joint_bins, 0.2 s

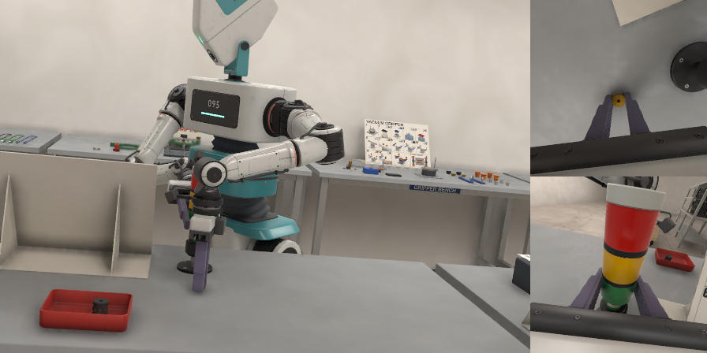R joints 41 -1 -76 98 3 -44 39, 424 280 123, 50 80 -34, 85 -53 0, 54. L joints 83 56 -98 81 -92 76 -27, 506 382 15, 0 0 -100, -79 -61 0, 25. Torso joints 352. Base. Camera 1518 1425 514, -74 -65 -16, -67 74 11

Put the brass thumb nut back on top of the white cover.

123 129 127 123 123 135 128 88 129 129 128 130 128 130 129 3 128 128 128 128
